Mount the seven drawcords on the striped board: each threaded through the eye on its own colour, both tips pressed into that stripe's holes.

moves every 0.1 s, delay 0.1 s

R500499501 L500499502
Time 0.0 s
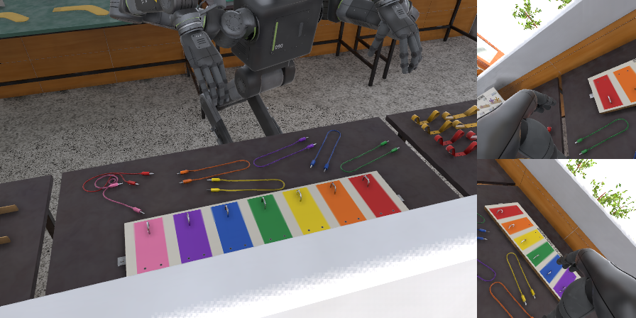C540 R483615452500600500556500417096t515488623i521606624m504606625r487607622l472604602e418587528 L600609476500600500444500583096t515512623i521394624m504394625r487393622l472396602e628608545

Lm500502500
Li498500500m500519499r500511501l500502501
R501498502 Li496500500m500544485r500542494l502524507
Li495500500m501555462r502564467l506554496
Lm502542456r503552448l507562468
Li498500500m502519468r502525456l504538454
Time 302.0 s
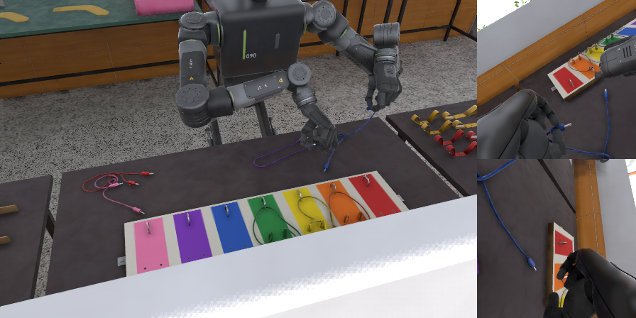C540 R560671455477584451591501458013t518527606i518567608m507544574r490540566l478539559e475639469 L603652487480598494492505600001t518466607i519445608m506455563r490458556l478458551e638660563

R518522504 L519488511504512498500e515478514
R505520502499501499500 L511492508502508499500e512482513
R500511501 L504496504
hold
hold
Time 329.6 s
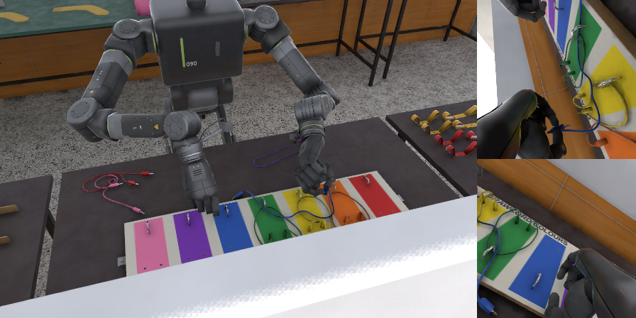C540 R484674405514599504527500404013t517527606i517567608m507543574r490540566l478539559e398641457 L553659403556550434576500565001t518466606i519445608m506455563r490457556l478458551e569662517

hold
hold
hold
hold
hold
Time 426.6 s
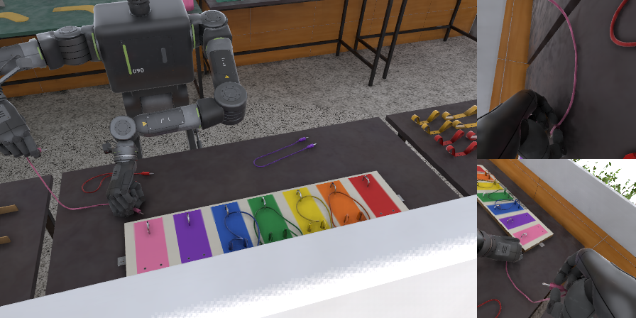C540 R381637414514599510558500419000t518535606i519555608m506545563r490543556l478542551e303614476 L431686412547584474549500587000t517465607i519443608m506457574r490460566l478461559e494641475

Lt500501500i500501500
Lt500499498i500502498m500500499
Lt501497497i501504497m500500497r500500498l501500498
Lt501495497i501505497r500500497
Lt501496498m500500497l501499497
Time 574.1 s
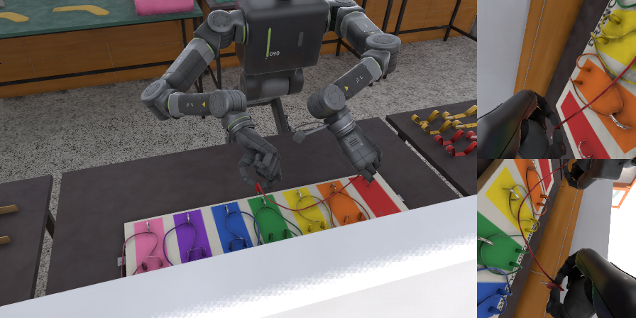C540 R514650394484554418598499480000t518535606i519556608m507545563r490543556l479542551e442644487 L583665423552584515473499596001t517466607i519444608m507455563r490457556l478458551e603615500

R527522501 L495528504t501496498i501504498e493525500
R515514505t500505498i501495497m500500499 L498514503t500497499m500500502r500500501l501500501e495516500
R506505504t500503499i501497498 Li500503499m500500503r500500502l501501502
Rt500502499m500499501r500499501l500500501 L500499501r500501502
Rm500499503r500499502l500499502 Lm500500502r500501502
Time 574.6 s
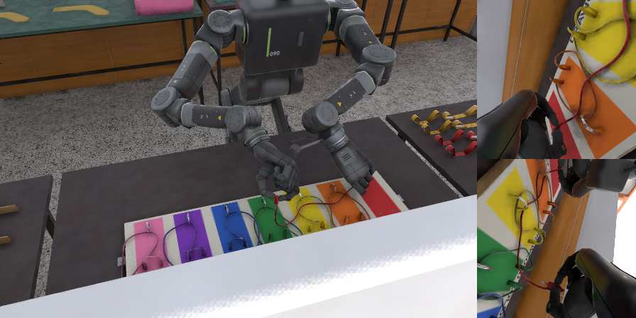C540 R523657394486550414599500484001t518535606i519556608m507545562r490543556l479542551e449650486 L581675424552584514473500596001t517466607i519444608m507456565r490458558l478459552e602624501

hold
Rm500500503r500500502
hold
hold
hold
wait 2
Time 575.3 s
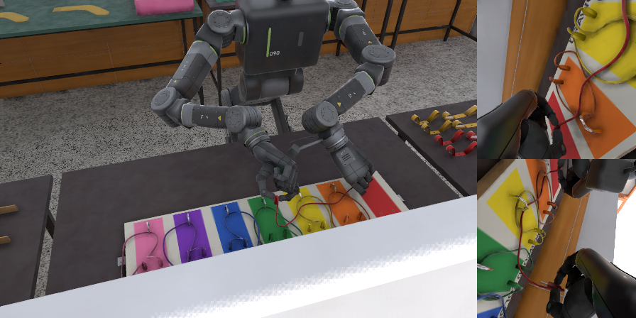C540 R523657394486550414599500484000t518535606i519556608m507545567r490542559l478541553e449650486 L581675424552584514473500596001t517466607i518444608m507456566r490458559l479459553e601624501

L500504511
L499510520
L503511522
L508508517501499500500
L514504511t501497498i501504497l500500501
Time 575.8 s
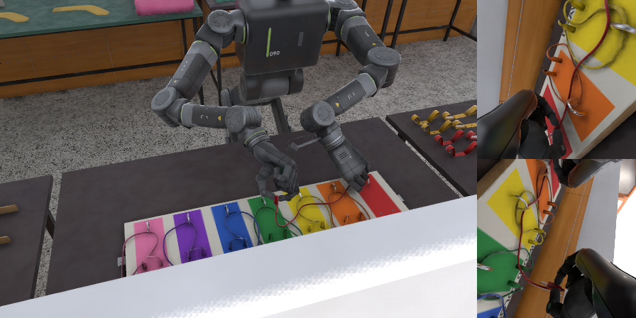C540 R523657394486550414599500484000t518535606i519556608m507545567r490542559l478541553e449650486 L582679431552584514473500596001t517466607i518444608m507456566r490458559l479459553e608627502

L516502508i501503498
L515501507
L513502508
L508502506
L504502503t500498499i500502499
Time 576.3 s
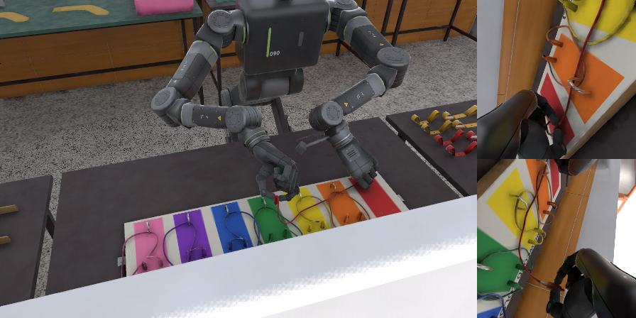C540 R523657394486550414599500484000t518535606i519556608m507545567r490542559l478541553e449650486 L588681434552584515473500596001t518465606i519444608m507456566r490458559l478459554e614628504

Lt500499500i500501499
Lt500501501i500500499
Lt500502501i500499500
L501500501t500503501i500498500
Lt500504500i500497500
Lt499507500i499492500m500500501r500500501l500500501
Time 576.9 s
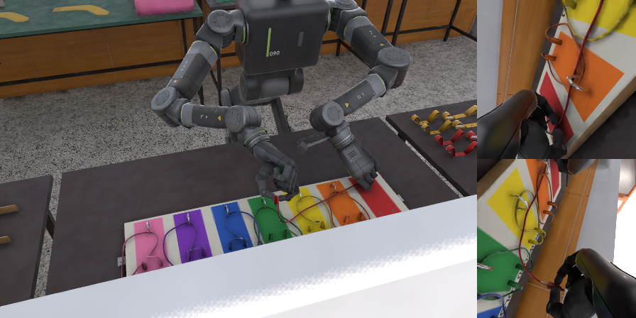C540 R523657394486550415599500484000t518535606i519556608m507545567r490542559l478541553e449650486 L588681434552584515473499596003t518467606i519442607m507456566r490458559l478459554e614628504

Lt499508501i499491501m500501504r500501503l500500502
Lt499505501i498492501m500501505r500502503l500500503
Li498494501m500500505r500502503l500500502
L501497501t500499500i499498501m500500505r500500504l501501504
L501487501i500501500m500500503
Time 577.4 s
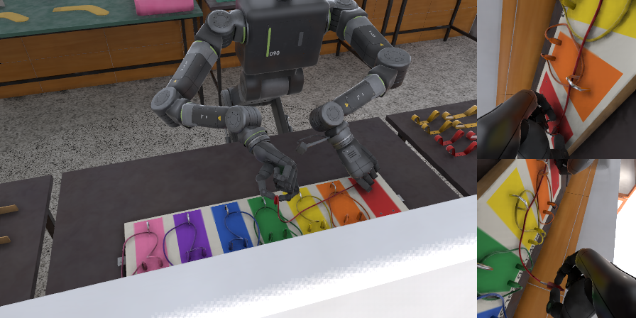C540 R523657394486550415599500484000t518535606i519556608m507545567r490542559l478541553e449650486 L588681434552584515473499596014t517474607i517434607m507456572r490461563l478460557e614628504

R502498502 L501476501499500501500t501496498i501505499m500500499r500499500l501501501
R508499504 L503474502498500506500t501494498i501507498m500500497r500500497l501500497e512486502
R514501506 L506481503497500512500t500499500i500499501m499500501r500500501l500500501
R518503507 L509489503496500516500
R519502507 L510494503495500518500t500503501r500500502l500500502
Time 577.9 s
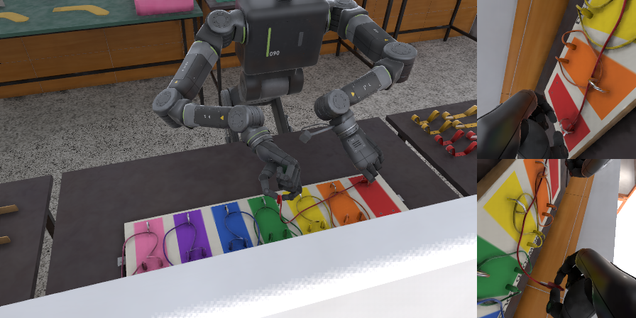C540 R525657395486550414599500484000t518535606i519556608m507545567r490542559l478541553e450651486 L589673434546588513473500596006t518469605i518439606m507457572r490460563l479461557e619624505

R519502508 L510497504495500519500r500500501
R518502508 L510498505495500519500t500502500i500499500
R518502508 L510498504495500519500t500501500
R517501507 L510499504495500519500t500501500
R511501505 L511499504495500519500e527510520
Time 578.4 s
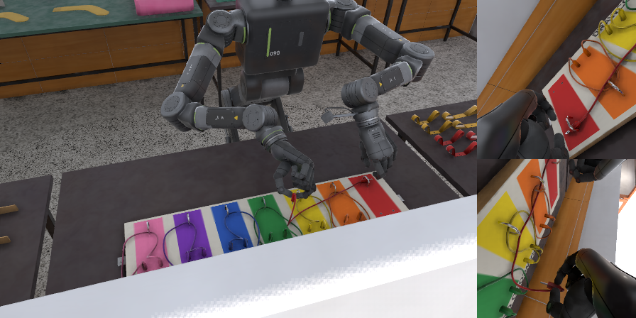C540 R534659398486550414599500484000t518535606i519556608m507545567r490542559l478541553e456654485 L592672436516599505473500596012t517472606i518434608m506457574r490460566l479461560e635628513

L511500504495500518500e525509520
L508503503496500515500
L506507503497500511500
L503505502
hold
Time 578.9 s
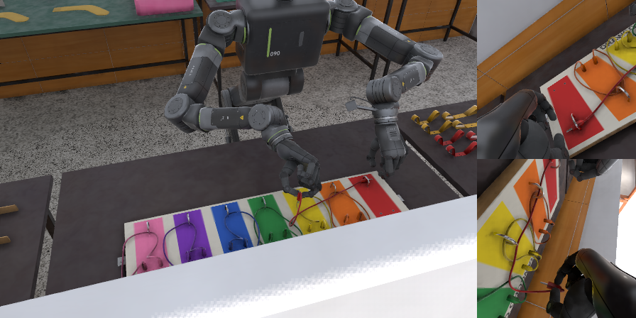C540 R537660399486550414599500484000t518535606i519556608m507545567r490542559l478541553e458655484 L596674437488599497473500596012t518473606i518434608m506457574r490460566l479461560e646634523

hold
R500498501
hold
hold
L497503500498498506500i500501499
L493507499497496512500t500498500i500502499
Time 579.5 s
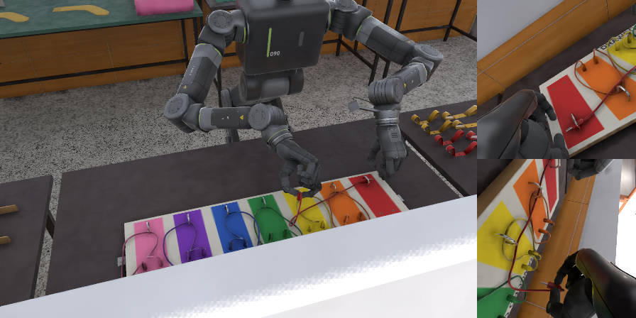C540 R537660399486550414599500484000t518535606i519556608m507545567r490542559l478541553e458655484 L596674437487599496473500596012t518473606i518434608m506457574r490460566l479461560e646634523

L491511499496495514500i500502499m500500499r500500499
L491510498496495513500i500501500m501500500r500499500
L492512499497497509500i500501500r500500499
L494513499498498505500t500497499i500503499m500500498r500500498l500500498
L496509500t499500500i500501500m499500500r500501500l500501500
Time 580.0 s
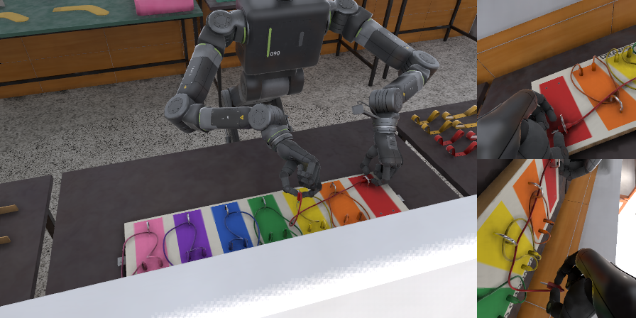C540 R537660399486550414599500484000t518535606i519556608m507545567r490542559l478541553e458655484 L591681435468594489466500594009t518470606i518436607m507457574r490460565l479461559e647642527

Lt500500501i500500501r500500501
Lt500501501m500500501l500500501
Lt500498500i500502500
Lt500495500i500505500
L500499501
Li500505500
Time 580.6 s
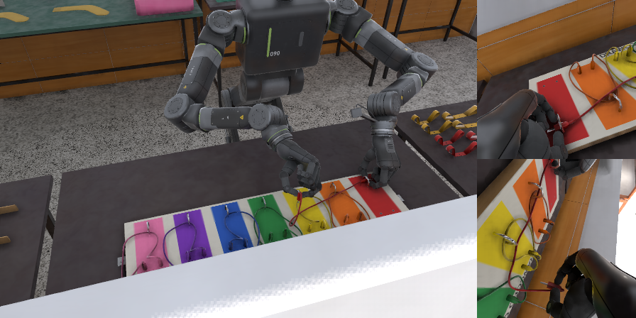C540 R537660399486550414599500484000t518535606i519556608m507545567r490542559l478541553e458655484 L590682435467594488466500594004t517467606i518439608m506457574r490460566l478461559e646643527

Lt500498500i501505500
Li501505500
Lt500502499i500501499
Lt500500498i500502498m500500499r500500499l501500499
Lt501497497i501504497m500500497r500500497l501500497
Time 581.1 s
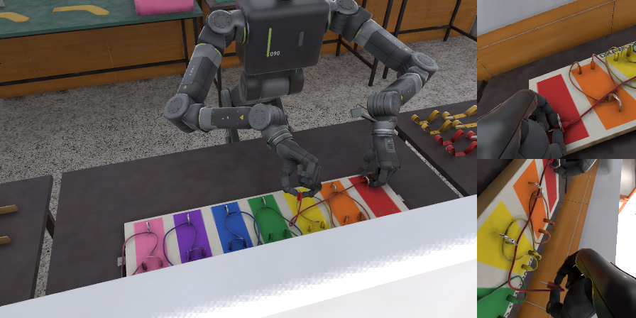C540 R537660399486550414599500484000t518535606i519556608m507545567r490542559l478541553e458655484 L590682435467594488466500594001t517466607i519443609m506457574r490460566l478461559e646643527

Lt501495497i501505497
Lt501496498m500500497r500500497
Lt500495499i501506498m500500497r500500497l501500498
Lm500500497l501499498
Lm500500497r500500497l501499498
